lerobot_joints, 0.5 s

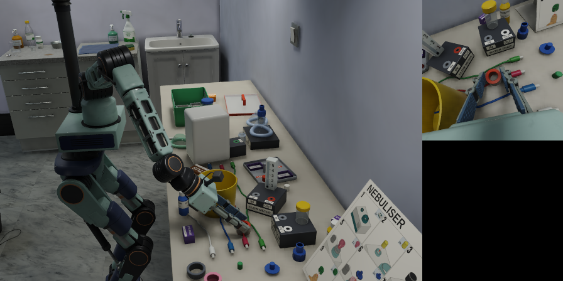R joints 67 59 8 81 67 37 61, 506 -510 39, 72 0 -69, 0 -100 0, 41. Torso joints 346. Base. Camera 362 -1514 793, 6 90 -43, 100 -7 -2
{"j1.pos": 66.9, "j2.pos": 59.3, "j3.pos": 7.8, "j4.pos": 80.9, "j5.pos": 67.3, "j6.pos": 37.2, "j7.pos": 60.8, "grip.pos": 30, "t1.pos": 346.4, "forward.pos": 0.0, "left.pos": 0.0, "turn_left.pos": 0.0}

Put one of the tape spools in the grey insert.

{"j1.pos": 66.4, "j2.pos": 56.9, "j3.pos": 7.1, "j4.pos": 81.6, "j5.pos": 66.4, "j6.pos": 38.2, "j7.pos": 62.8, "grip.pos": 25, "t1.pos": 346.4, "forward.pos": 0.0, "left.pos": 0.0, "turn_left.pos": 0.0}
